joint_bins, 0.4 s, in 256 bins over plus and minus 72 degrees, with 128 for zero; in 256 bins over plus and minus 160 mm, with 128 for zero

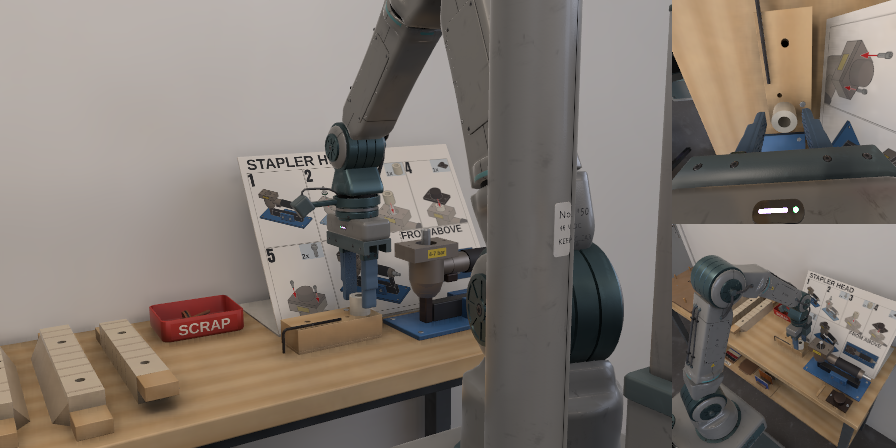R joints 16 19 11 117 -6 45 88, 484 -55 64, -1 0 -100, 100 0 -1, 45. Torso joints 416. Camera -392 457 355, 87 -47 -18, -48 -88 -3

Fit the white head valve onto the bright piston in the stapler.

128 127 128 127 128 130 128 63 128
